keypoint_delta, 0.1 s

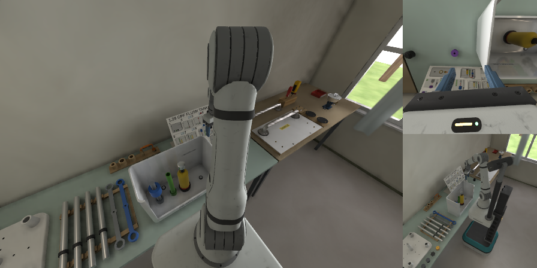R 64 536 558, -1 100 0, -80 -1 -60, 64. Base. Head -32 45. Camera 848, 0 71 71, 100 0 0

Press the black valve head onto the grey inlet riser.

R543499536508500490495501511 B500500500 E501500
